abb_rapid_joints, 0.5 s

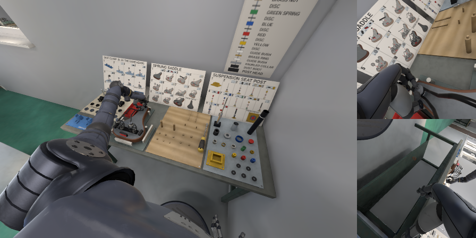R joints -50 12 -5 99 125 -31 135, 229 -163 703, 95 -2 -30, -5 98 -22, 96, tips 15 -12 123, 21 106 124, 4 106 125, -13 107 122, -28 104 102. L joints 24 46 15 55 64 -77 -60, 520 593 862, 0 0 -100, -91 41 0, 4, tips 17 -32 106, 19 -58 107, 6 -44 69, -10 -40 60, -22 -40 55. Torso joints 740. Head 32 49. Camera 117 41 1449, 56 35 -75, 52 -85 0
T_ROB_R: MoveAbsJ [-49.9,11.9,-5.0,99.4,125.2,-31.2,134.6], vmax, fine, tool0;
T_ROB_R: g_MoveTo 96.0;
T_ROB_R: Set_thumb [15.0,-12.1,123.1];
T_ROB_R: Set_index [21.1,105.7,124.2];
T_ROB_R: Set_middle [4.0,106.3,125.3];
T_ROB_R: Set_ring [-12.5,106.7,121.6];
T_ROB_R: Set_little [-28.1,104.4,102.2];
T_ROB_L: MoveAbsJ [24.5,46.0,14.7,54.9,63.6,-76.6,-60.4], vmax, fine, tool0;
T_ROB_L: g_MoveTo 3.9;
T_ROB_L: Set_thumb [16.5,-32.1,106.0];
T_ROB_L: Set_index [18.8,-57.9,107.5];
T_ROB_L: Set_middle [6.1,-44.1,68.5];
T_ROB_L: Set_ring [-9.7,-40.0,60.3];
T_ROB_L: Set_little [-21.5,-40.0,54.6];
Set_torso [739.9];
Set_head [31.6,48.7];

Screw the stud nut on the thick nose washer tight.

T_ROB_R: MoveAbsJ [-49.8,11.9,-5.0,99.3,125.2,-31.2,134.6], vmax, fine, tool0;
T_ROB_R: Set_thumb [14.9,-12.0,123.1];
T_ROB_R: Set_ring [-12.6,106.7,121.6];
T_ROB_L: MoveAbsJ [13.5,34.2,21.4,81.4,18.6,-70.9,12.5], vmax, fine, tool0;
T_ROB_L: g_MoveTo 4.6;
T_ROB_L: Set_thumb [17.5,-33.1,106.0];
T_ROB_L: Set_index [17.8,-60.0,107.6];
T_ROB_L: Set_middle [6.2,-44.0,72.1];
T_ROB_L: Set_ring [-9.7,-39.9,63.2];
T_ROB_L: Set_little [-21.6,-39.9,58.2];
